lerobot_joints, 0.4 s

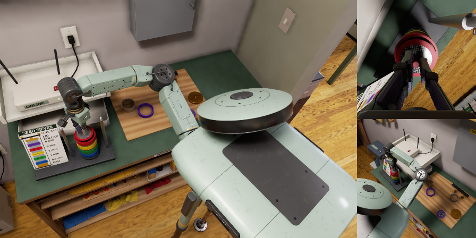R joints 15 113 -78 94 -66 100 -22, 624 296 1012, 0 0 -100, -96 -28 0, 10. Torso joints 618. Base. Camera -50 462 1975, 40 -44 -80, -64 -76 11
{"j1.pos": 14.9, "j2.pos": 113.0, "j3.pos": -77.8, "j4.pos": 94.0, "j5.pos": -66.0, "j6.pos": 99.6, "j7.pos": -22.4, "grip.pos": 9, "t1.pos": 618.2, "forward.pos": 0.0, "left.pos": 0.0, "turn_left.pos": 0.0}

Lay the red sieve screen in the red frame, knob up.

{"j1.pos": 15.1, "j2.pos": 112.5, "j3.pos": -78.1, "j4.pos": 94.7, "j5.pos": -66.3, "j6.pos": 99.0, "j7.pos": -22.1, "grip.pos": 6, "t1.pos": 618.1, "forward.pos": -0.1, "left.pos": 0.1, "turn_left.pos": 0.0}
